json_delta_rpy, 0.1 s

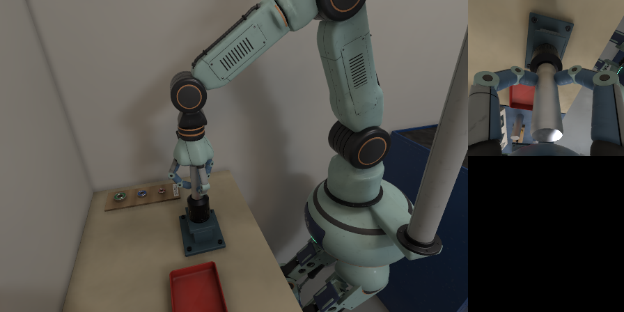R 416 37 162, 0 0 -100, -99 15 0, 24, tips 0 -20 132, 18 10 133, -16 10 132. Base. Camera 395 576 570, -12 -85 -51, -99 14 0

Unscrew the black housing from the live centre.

{"arm": {"grip": 0.07}}
